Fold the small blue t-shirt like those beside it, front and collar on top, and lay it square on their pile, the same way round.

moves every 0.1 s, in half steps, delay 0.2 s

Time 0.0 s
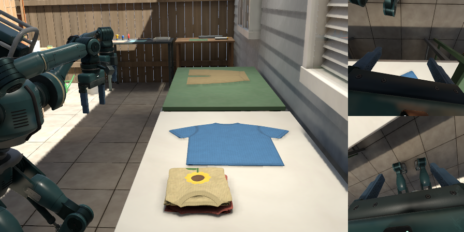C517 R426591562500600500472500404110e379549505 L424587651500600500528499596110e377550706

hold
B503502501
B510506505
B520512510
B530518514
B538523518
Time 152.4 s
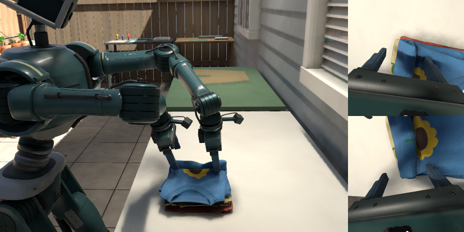C517 R498625524529590532493535407090e480555435 L533625521517593533493534406090e493549567

R500500502508500501500 L500500504508500499500
R500502502506500500500
R502500506 L500500504502500500500
R501500508 L501500510502500500500
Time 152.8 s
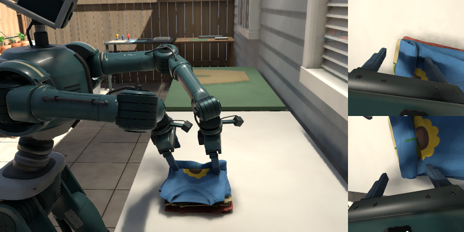C517 R498625525529588538493541409090e479557432 L533625522517591539493540409090e493549564

R501500512 L501500514
R501500516502500500500 L501498516502500500500
R501498518 L501498516
R503498518 L503498518
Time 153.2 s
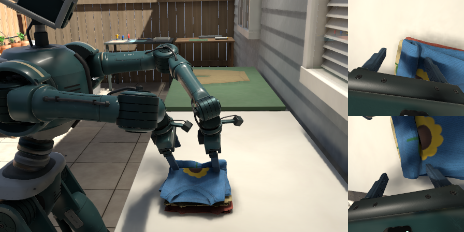C517 R499625527529588538493542409090e479557434 L533625525517590540493542409090e493548565

R503498518 L503498518
R501496518 L501498516
R501496516 L501496516
R501494514 L501494516
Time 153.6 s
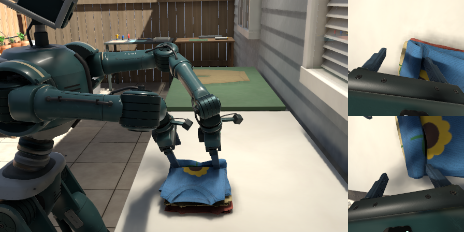C517 R499625531529588539493542410090e480557437 L533624528517590540493542410090e493548569

R501494516 L501494516
R501494516 L501494516
R501494516 L501496516
R501494516 L501496516
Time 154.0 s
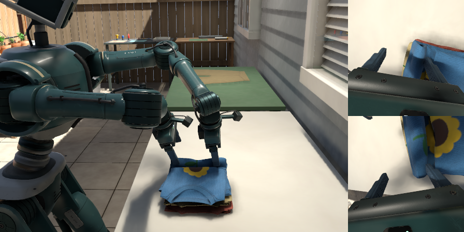C517 R499623535529588539493542410090e481557441 L533623532517590540493542409090e492546572

R501496516 L503496516
R503498516 L503498516
R503498516498500500500 L501498516498500500500e497490516
R501498518496500500500 L501498518496500500500
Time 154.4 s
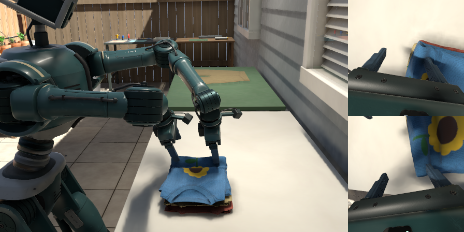C517 R500622538529588539493542410090e481557444 L534622535517590540493542410090e492546575

R501498518496500500500 L501498518496500500500
R501500518496500502500 L501500516494500502500
R501500516494500502500 L503500516494500502500
R501500516494500500500 L503498518494500500500
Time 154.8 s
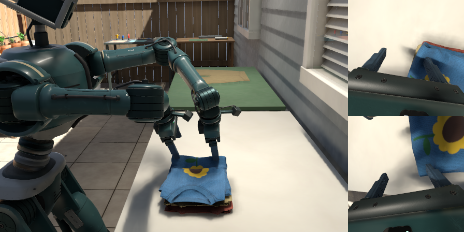C517 R500622542529589536493539408090e482556449 L534622539517591537493539408090e491544580

R503500518494500500500 L501498518494500500500
R501500518492500501500 L501500518492500499500
R501500516492500501500 L501500514492500501500
R501498512492500499500 L501498510492500501500
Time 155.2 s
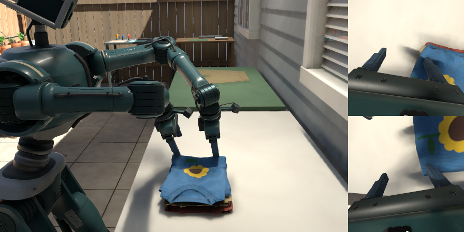C517 R500622546529590532492535407090e482556454 L534622543517593533493535406090e490544584

R500490506492500499500 L502490506492500501500
R500480502494500500500 L500480504494500500500
R500470502494500500500 L500470504494500500500
R500466502494500502500 L500468502494500502500
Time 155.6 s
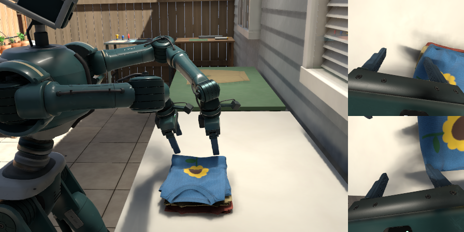C517 R500620548528592526492529405090e482553460 L535620545517595527492528404090e489543591

R500478500 L500478500
R500494500 L500494500
hold
hold
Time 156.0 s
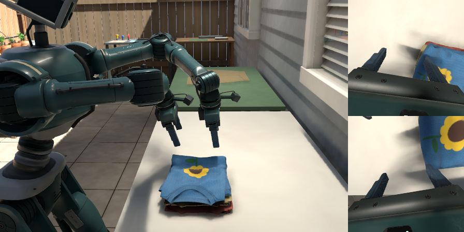C517 R500615548528593523492526404090e482550462 L535615545516596524492526404090e488541593

R498504494496500502500 L501506492496500502500
R497510486492500503500 L503510484492500501500
R497514484490500503500 L503512484492500501500
R497514486492500503500 L501514486492500501500
R497514490494500504500 L501516490494500502500
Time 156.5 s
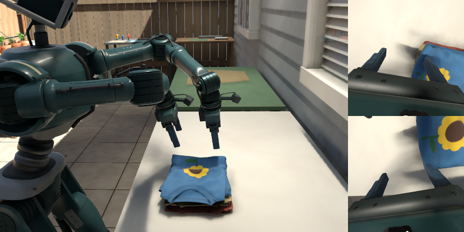C517 R500617546526595519492522403090e482550462 L535617543515597520492522403090e488543593

R498516494 L500516494496498502500
R498516498 L500516496
R500516500498500500500 L500516498498500500500
R500518500 L500518500
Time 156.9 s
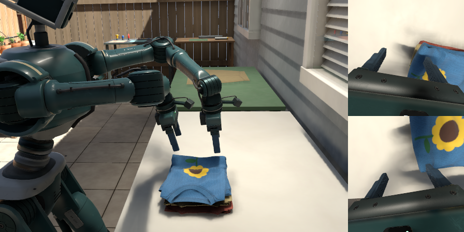C517 R499620544524596515492518402090e482552462 L535620541514598517492518402090e489545592

R500520500 L500520504
R500520502 L502520502
R500518504 L502516502
R502514504 L500514504
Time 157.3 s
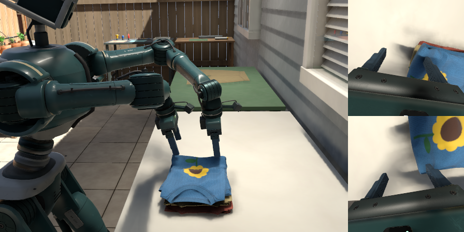C517 R499624544524596515492517402090e482554464 L535624541514598516492517402090e489547592

R502510506 L499512508
R501510512 L501510512
R501508514 L501508514
R501508514 L501508514
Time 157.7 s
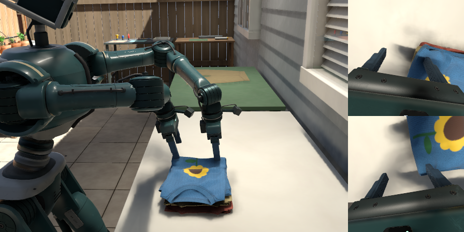C517 R500627546524596515492517402090e481556466 L535627543514598516492517402090e489549593

R499508514 L501508512
R501508512 L501508512
R501508510 L501508512
R501508512 L501508512
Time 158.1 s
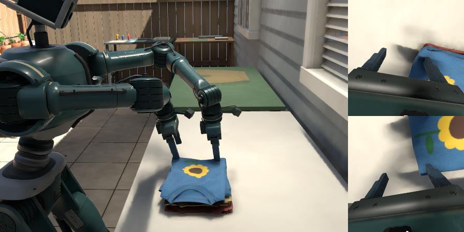C517 R500629549524596515492517402090e481557469 L535629546514598516492517402090e488549595

R501508512 L501508512
R499506508 L499506508
R500504504 L500504506
R500502502
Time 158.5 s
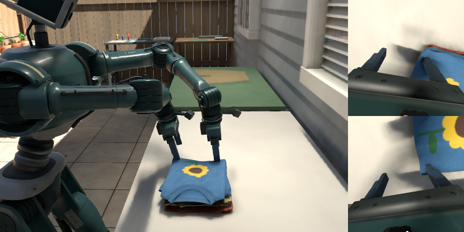C517 R500631551524596515492517402090e480558471 L536631548514598516492517402090e488550596

hold
hold
R500496500 L500498500
R500490500 L500490500e500488498
R500482500 L500482498
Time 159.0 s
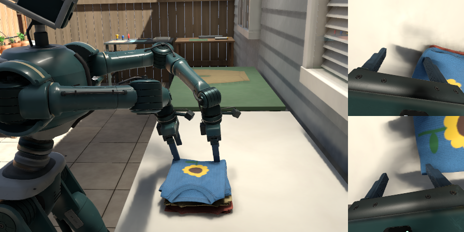C517 R500631552524596515492517402090e480558471 L536631549514598516492517402090e487550597

R500476498 L500476498
R500472498 L500472498
R500470498 L500470498
R500470498 L500470496
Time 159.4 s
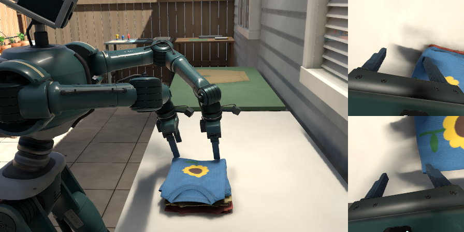C517 R500627551524596515492517402090e481556470 L536627549514598516492517402090e487547597

R500470494 L500468496
R501468492 L500468494
R499466490 L499466488
R499464488 L499464486
